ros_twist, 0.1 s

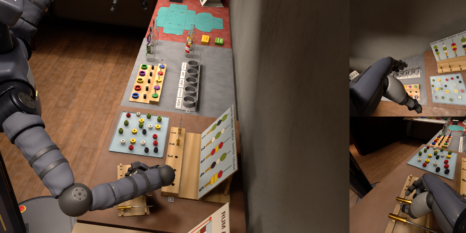R 399 -295 917, -56 12 -82, 20 98 0, 11, tips 15 28 124, 15 65 126, 6 44 74, -10 40 66, -22 39 60. L 491 54 1453, 0 0 -100, -100 0 0, 96, tips 15 12 123, 21 -106 124, 4 -106 125, -13 -107 122, -28 -104 102. Base. Camera 195 -1145 1977, 31 71 -64, 94 -33 9

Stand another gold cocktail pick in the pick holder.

right_twist: {linear: {x: 0.012, y: 0.029, z: -0.081}, angular: {x: 0.00, y: 0.00, z: 0.00}}
right_gripper: {position: 0.011}
right_thumb: {thumb_x: 0.000, thumb_y: 0.000, thumb_z: 0.000}
right_index: {index_x: 0.000, index_y: 0.000, index_z: 0.000}
right_middle: {middle_x: 0.000, middle_y: 0.000, middle_z: 0.000}
right_ring: {ring_x: 0.000, ring_y: 0.000, ring_z: 0.000}
right_little: {little_x: 0.000, little_y: 0.000, little_z: 0.000}
left_twist: {linear: {x: 0.000, y: 0.000, z: 0.000}, angular: {x: 0.00, y: 0.00, z: 0.00}}
left_gripper: {position: 0.096}
left_thumb: {thumb_x: 0.000, thumb_y: 0.000, thumb_z: 0.000}
left_index: {index_x: 0.000, index_y: 0.000, index_z: 0.000}
left_middle: {middle_x: 0.000, middle_y: 0.000, middle_z: 0.000}
left_ring: {ring_x: 0.000, ring_y: 0.000, ring_z: 0.000}
left_little: {little_x: 0.000, little_y: 0.000, little_z: 0.000}
cmd_vel: {linear: {x: 0.000, y: 0.000}, angular: {z: 0.00}}
